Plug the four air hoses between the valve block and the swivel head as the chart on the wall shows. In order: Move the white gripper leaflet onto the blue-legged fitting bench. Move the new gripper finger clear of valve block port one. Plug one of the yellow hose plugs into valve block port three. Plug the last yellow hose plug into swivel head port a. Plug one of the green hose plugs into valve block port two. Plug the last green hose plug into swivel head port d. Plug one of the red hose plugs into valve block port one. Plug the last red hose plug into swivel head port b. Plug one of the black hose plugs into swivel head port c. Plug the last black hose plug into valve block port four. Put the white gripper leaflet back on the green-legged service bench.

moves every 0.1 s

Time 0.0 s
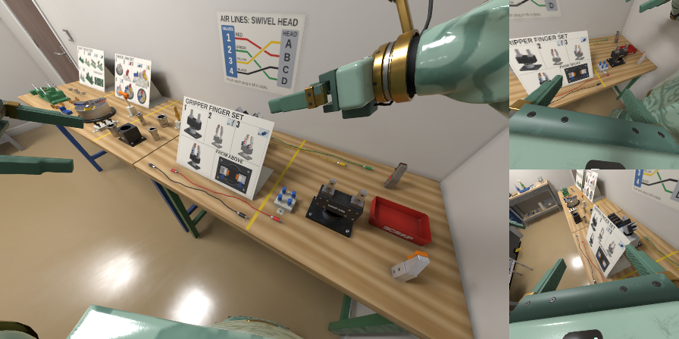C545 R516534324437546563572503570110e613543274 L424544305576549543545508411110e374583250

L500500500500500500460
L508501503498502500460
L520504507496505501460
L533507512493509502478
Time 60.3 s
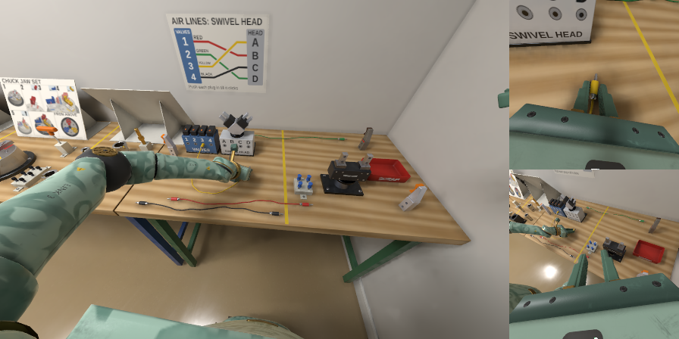C545 R593529311459564565584500554026e637538223 L487638382533567567590500456018e421565307

hold
L500502500
L500503500
L500504500
hold
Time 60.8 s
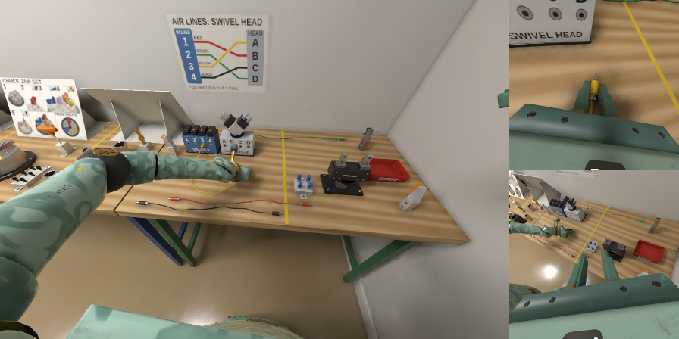C545 R593529311459564565584500554026e637538223 L487638382533567567590500456018e421565307

hold
L500503500
L501502501499500500482
L501501501
hold
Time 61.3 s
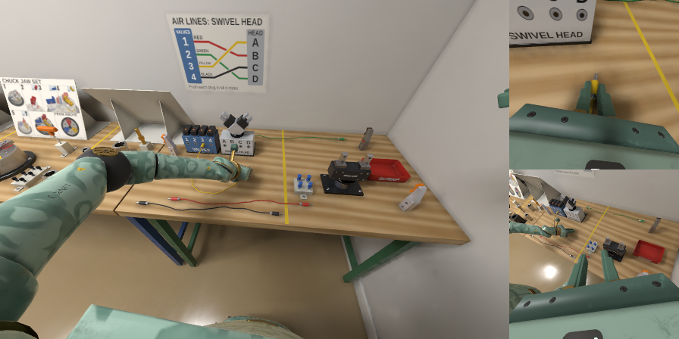C545 R593529311459564565584500554026e637538223 L487638382532567567590500456013e421565307

hold
hold
hold
L501490500
L501477500
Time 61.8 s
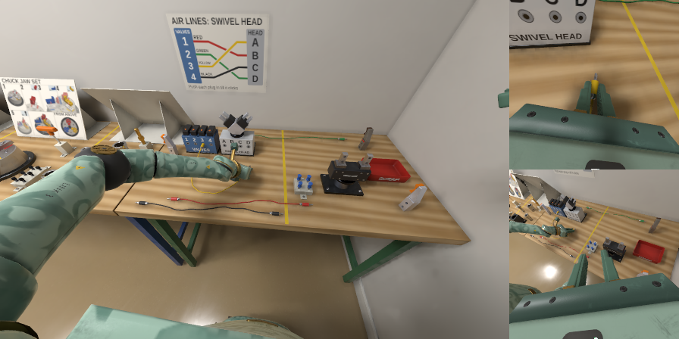C545 R593529311459564565584500554026e637538223 L488637382533567566590500456013e421564307

L500463501
L500459500500501500500
L501467499500508500500
L502480498500515500500
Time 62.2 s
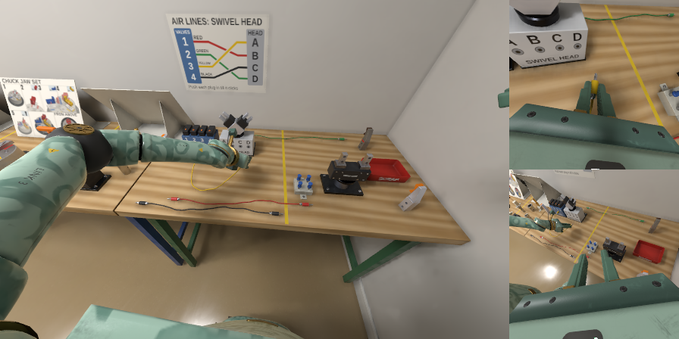C545 R593529311459564565584500554026e637538223 L488621382538567564586500449013e416553309

L502486498500519500500
L501488497500519500500
L498489497500514500500
L493489499500507500500
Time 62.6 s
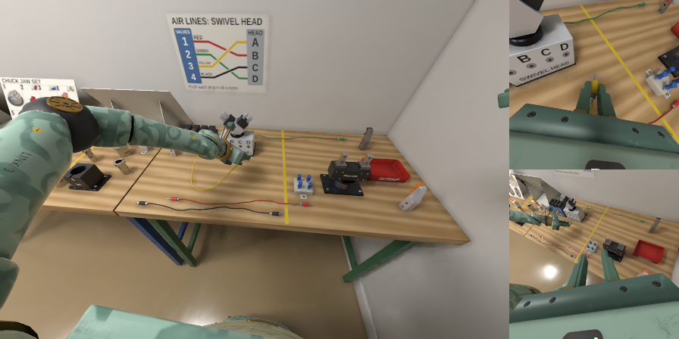C545 R593529311459564565584500554026e637538223 L488616381551567554572500431013e417541309

L484492501500496500500
L475495502500487500500
L470497504500482500500
L469496504500480500500
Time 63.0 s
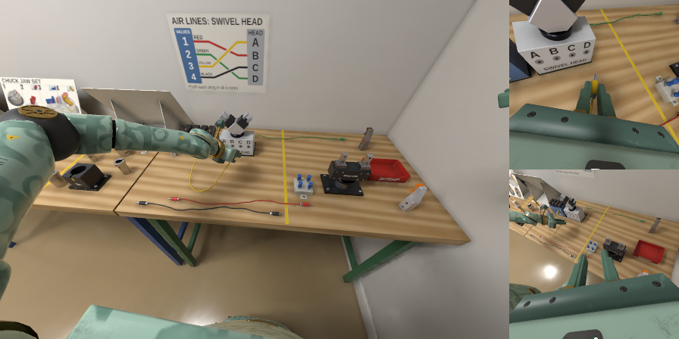C545 R593529311459564565584500554026e637538223 L479614381542567561582500443013e409543306

L471497504500480500500
L472497503501480500500
L473498502500481500500
L473498503500481500500
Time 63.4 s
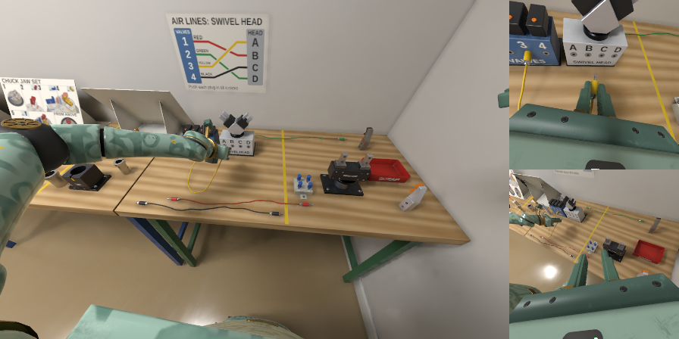C545 R593529311459564565584500554026e637538223 L467613382523567571595500469013e402547303

L475501505500482501500
L480505509499484501500
L490513520499490500500
L498519530
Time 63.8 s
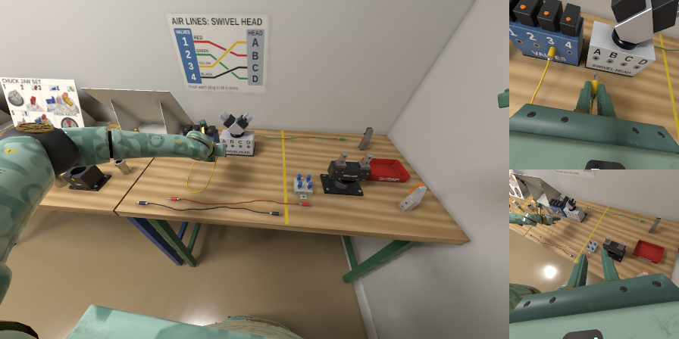C545 R593529311459564565584500554026e637538223 L458617389507568573600500491013e404550304

L502515526
L502506516
L501500507
L501499503
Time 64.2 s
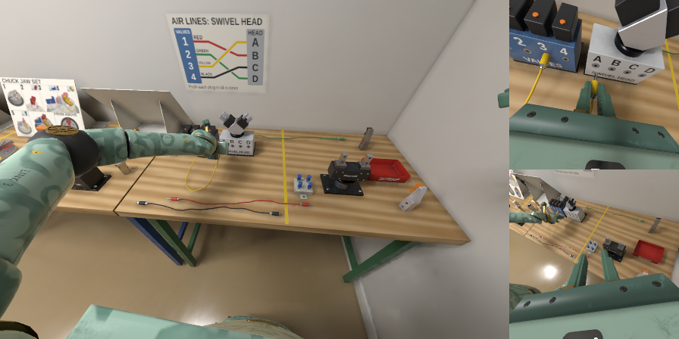C545 R593529311459564565584500554026e637538223 L459620395507568573600500491013e411553307

hold
hold
hold
hold
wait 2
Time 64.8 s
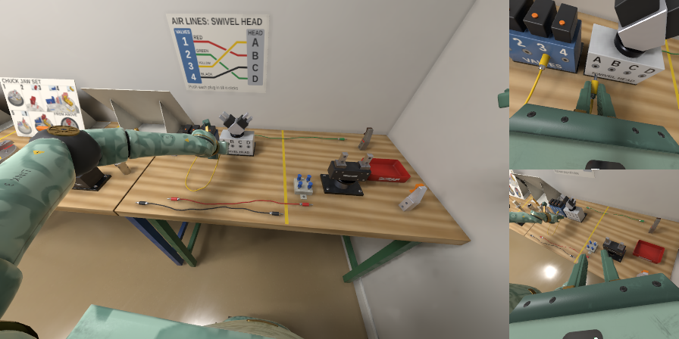C545 R593529311459564565584500554026e637538223 L459620396507568573600500491013e411553307

L501506507500499500500
L501513513500498500500
L501511512500498500500
L501505508
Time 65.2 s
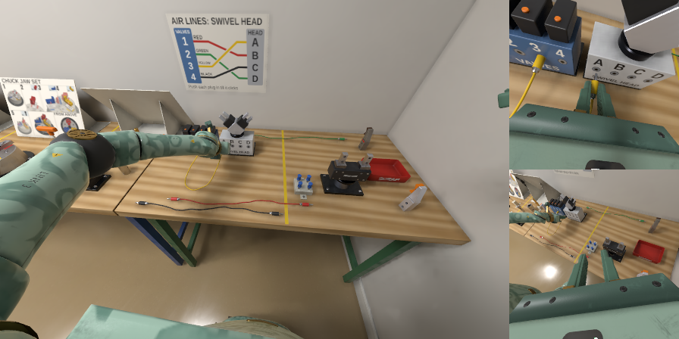C545 R593529311459565565584500553026e637538223 L459624400506568573600500493013e416555308

L500501506
L500500505
L500500505
L501500505
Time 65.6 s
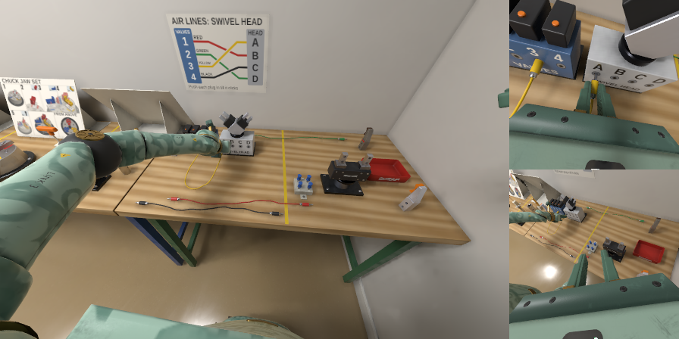C545 R593529311459564565584500554026e637538223 L459624403505568573600500493013e419556309

L501499507
L501498507
L501498506
hold
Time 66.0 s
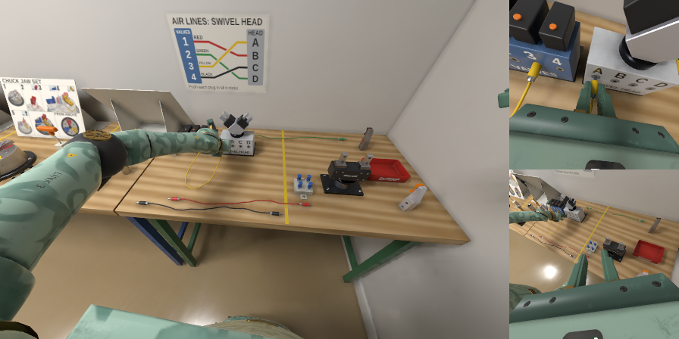C545 R593529311459564565584500554026e637538223 L459624405505568573600500493013e422556309

hold
hold
L501499504500500496500
L501499508500500493500
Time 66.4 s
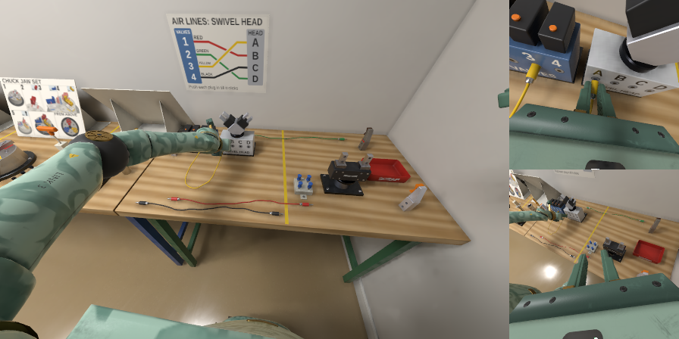C545 R593529311459564565584500554026e637538223 L459624406508568573600496493013e422557310

L501500510500500492500
L501501513501500494500
L500501512502500502500
L500500508502500510500
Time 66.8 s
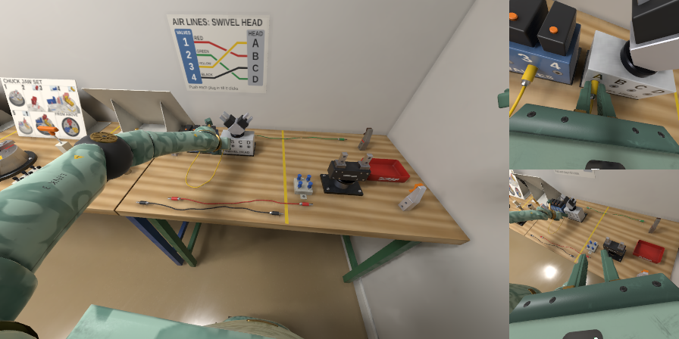C545 R593529311459564565584500554026e637538224 L460624408509568572600494493013e424558310

L500500508502500509500
hold
hold
L500499505
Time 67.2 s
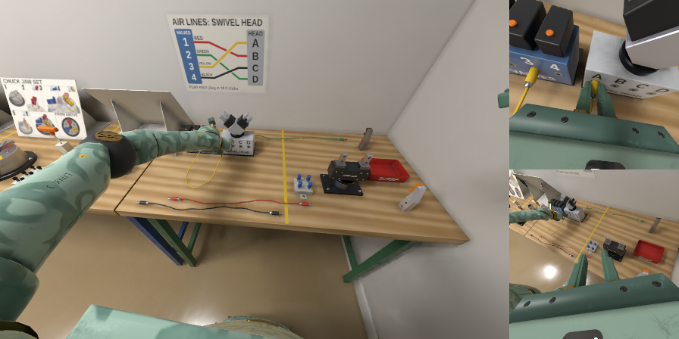C545 R593529311459564565584500554026e637538224 L460624408505569572600500493013e426558311

L500499502
L500499500
L500499499
hold
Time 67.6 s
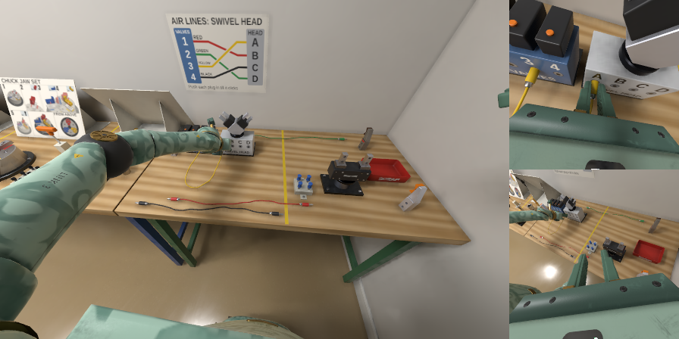C545 R593529311459564565584500554026e637538223 L459624407505568573600500493013e424557310

L500498499501500500500
hold
hold
hold
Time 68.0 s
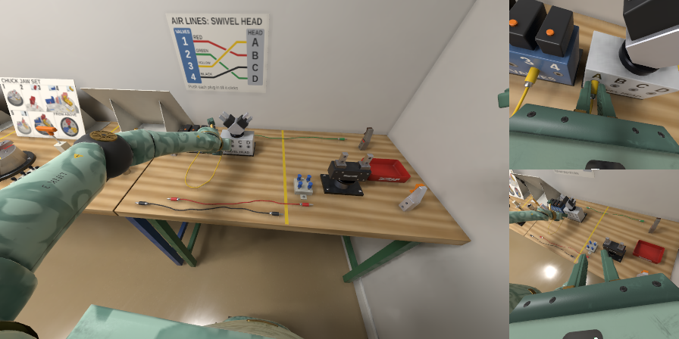C545 R593529311459564564584500554026e637538223 L459624407505568573600500493013e424557309

R503510506500499500500 L500498499
R506523514500498500500 L500499500501500500513
R510534521500496500500
R512540526500495500500 L500498499
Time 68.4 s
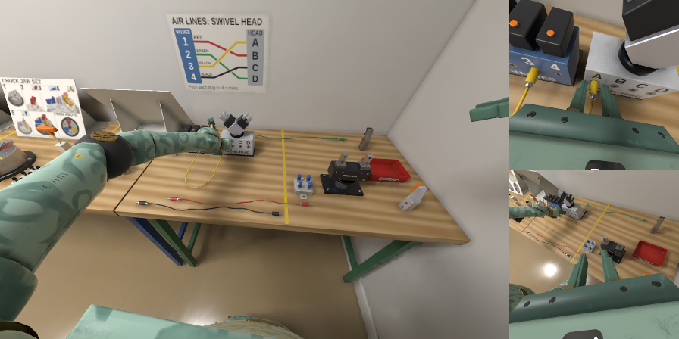C545 R595538317457565563583500556026e637540223 L459624407505567574600500493026e424557310

R512544529500496499500 L499490494
R512544529499496499500 L498481488
R512543528500496499500 L496472480e473476497
R512543528500496499500 L495466475500501500500e469473494
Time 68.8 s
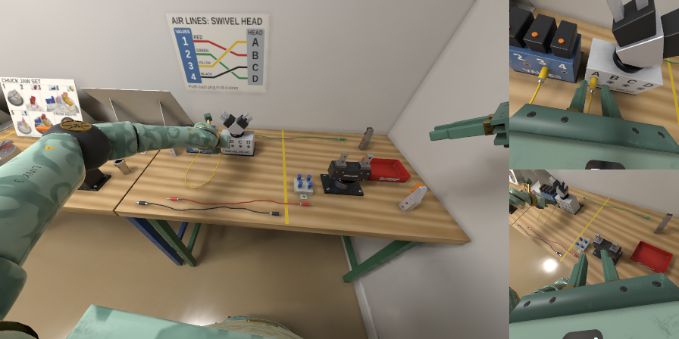C545 R601559330453566559578500562026e636545229 L459615400505567574600500493026e416551309

R512544528500496499500 L492466472500503500500
R512544529500495500500 L489469470500506500500
R512544529500496499500 L486472468500508500500
R512543528500496499500 L486474468500509500500
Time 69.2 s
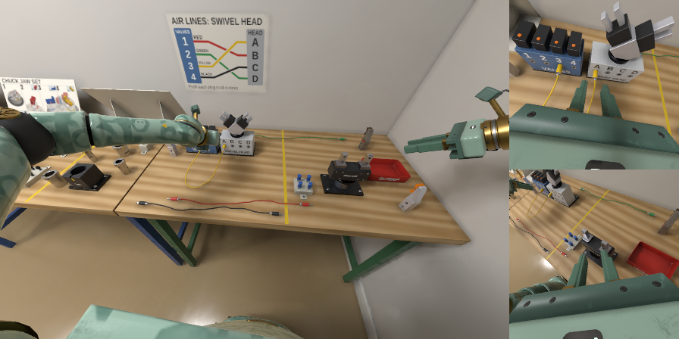C545 R606578343449566555573500568026e633552240 L454602387512567574599500484026e400542302

R510536524500497499500 L487478472500508500500
R508528519500498499500 L490483478500506500500
R505517512500499499500 L493490486
R503508506500499500500 L496495493499502500500
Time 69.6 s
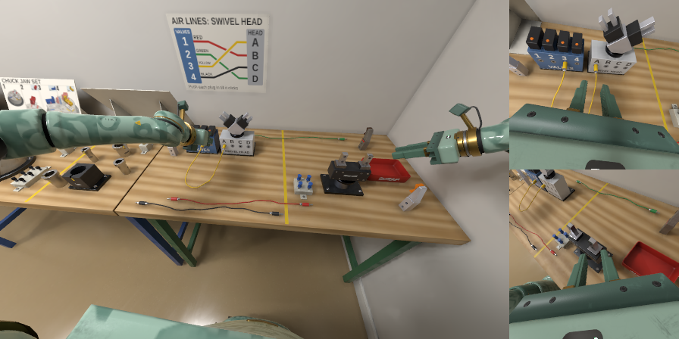C545 R609589350448567553571500571026e629557249 L451597379517567573597500477026e390538295

hold
L500499499
hold
hold
L500499500
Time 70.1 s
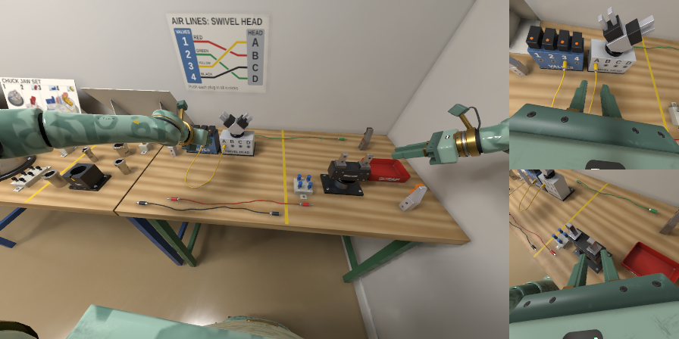C545 R610589350447567553571500571026e628558250 L451596379518567572597500476026e389538295

L502494502502500498500
L505486505505501495500
L508476507508502492500e495498496
L511466509510503489500e496494496
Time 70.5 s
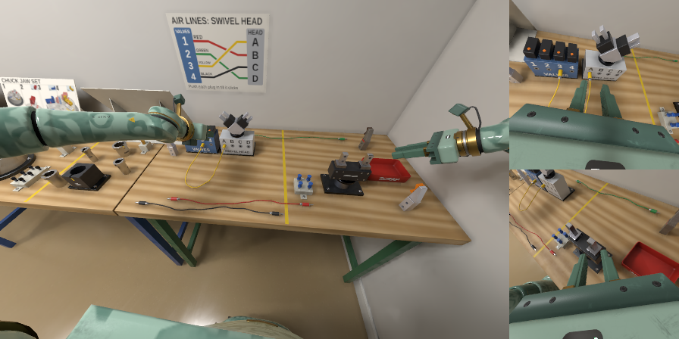C545 R610589350447567553571500571026e628558250 L453590381523561576597495475026e388537294

L514455510513505486500e494494494
L516444508515507483500e492495492
L518438502516510482500e489497490
L519430496517514482500e488496488
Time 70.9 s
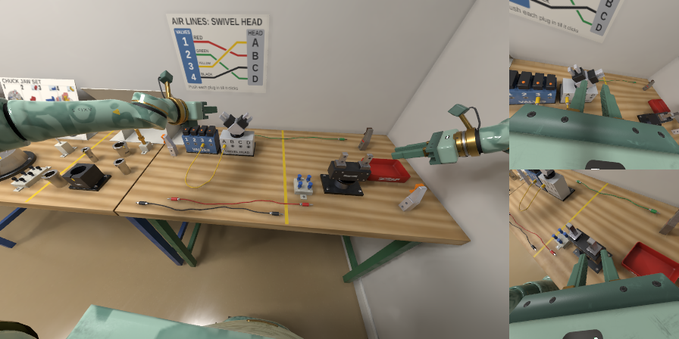C545 R610589350447567553571500571026e628557250 L461564384545532583589478460026e385534291

L520427487517517483500e488496487
L518423477517520484500e487495486
L516429465516523488500e486498485
L513438457514525493500e485498483
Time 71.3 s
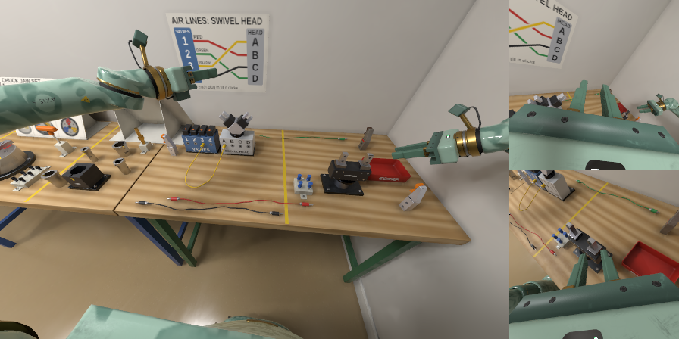C545 R610589350447567553571500571026e628558250 L468534373572502569567476430026e380532284

L509446451512525497500e486498483
L504460446509525503500e486500482
L498474446506523509500e487501482
L491488450503518514500e488499481
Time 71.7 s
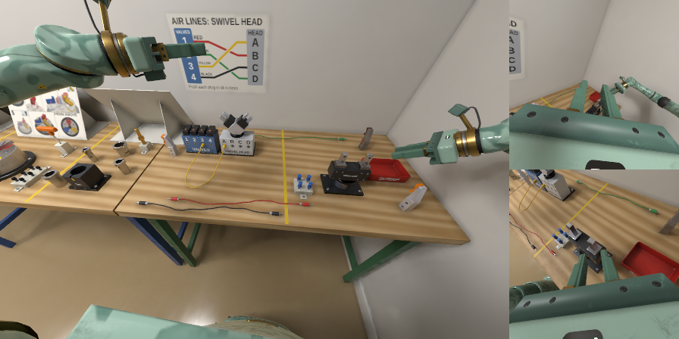C545 R610589350447567553571500571026e628557250 L469519351591502541541489410026e374531277

L484499457500513518500e489500482
L478507465498508521500e490502483
L472513473496502522500e491501483
L466514481495497522500e492501484
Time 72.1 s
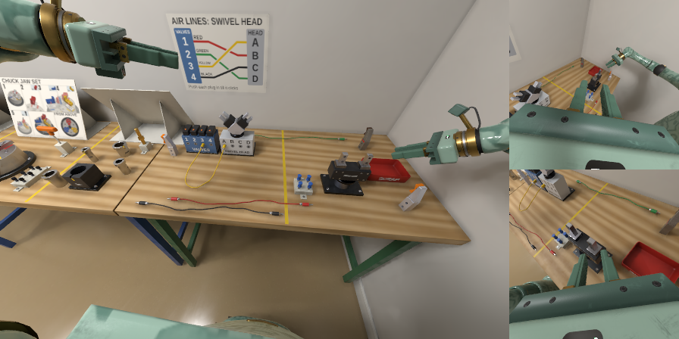C545 R610589350447567553571500571026e628558250 L461522338591526533535496407026e369532268

L462514487494492521500
L461513492493489519500
L461510495493486516500
L463507497494485513500
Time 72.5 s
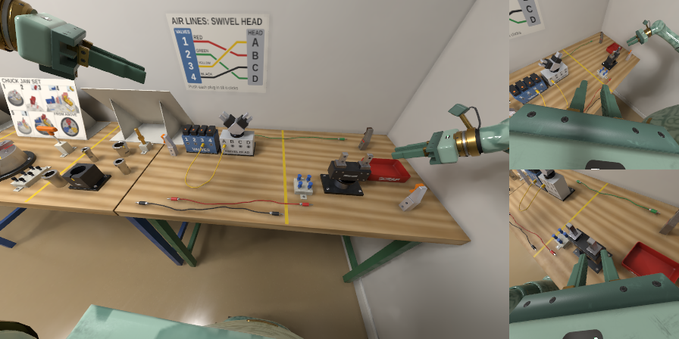C545 R610589350447567553571500571026e628558250 L443527334572554543552498415026e366533261

L467504497495486511500
L473503498496488508500
L479502498497490506500
L486501499499493504500
